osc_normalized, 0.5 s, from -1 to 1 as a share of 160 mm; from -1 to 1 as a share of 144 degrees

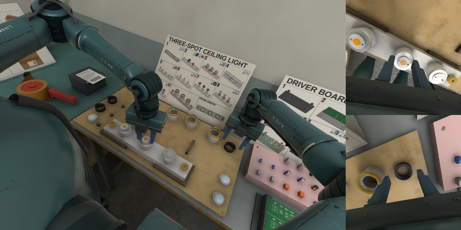R 548 -270 47, 0 0 -100, -14 -99 0, 57. L 355 -1 74, 0 0 -100, 24 -97 0, 37. Base. Camera 87 -194 512, 66 28 -70, 49 -86 13

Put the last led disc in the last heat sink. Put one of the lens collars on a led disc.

[0.000, 0.000, 0.000, 0.000, 0.000, 0.000, -0.04, 0.171, 0.169, 0.103, 0.000, 0.000, -0.010, 0.24, 0.000, 0.000, 0.000]
